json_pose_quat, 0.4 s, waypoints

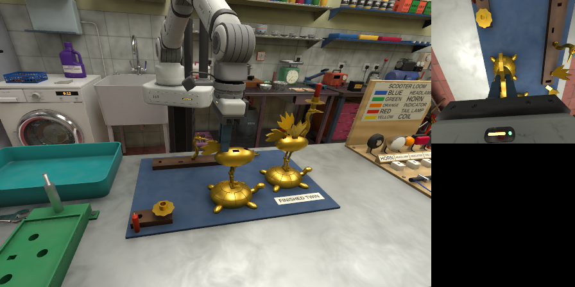R 676 324 181, 2 -2 -100, -95 -30 -2, 11. Camera 1118 340 408, -89 -7 -45, -11 99 5
{"arm": {"position": [0.676, 0.324, 0.181], "rotation": [0.000, 0.806, -0.592, 0.013], "gripper": 0.011}}

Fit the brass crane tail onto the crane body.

{"arm": {"position": [0.676, 0.324, 0.182], "rotation": [-0.001, 0.806, -0.592, 0.016], "gripper": 0.036}}
